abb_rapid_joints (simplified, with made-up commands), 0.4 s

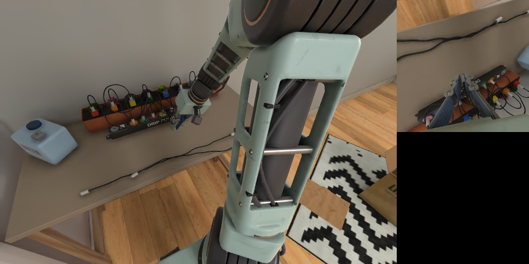R joints 41 12 23 123 37 37 -46, 488 -42 869, 37 33 -87, -3 94 34, 11. Torso joints 210. Base. Camera -7 100 1348, 63 -30 -71, -43 -90 0
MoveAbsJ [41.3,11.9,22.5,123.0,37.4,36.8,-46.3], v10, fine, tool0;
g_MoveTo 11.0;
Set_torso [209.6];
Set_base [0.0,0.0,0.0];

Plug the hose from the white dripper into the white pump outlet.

MoveAbsJ [47.7,14.2,25.1,122.8,44.3,29.4,-72.0], v150, fine, tool0;
g_MoveTo 0.0;
Set_base [0.1,0.0,0.0];
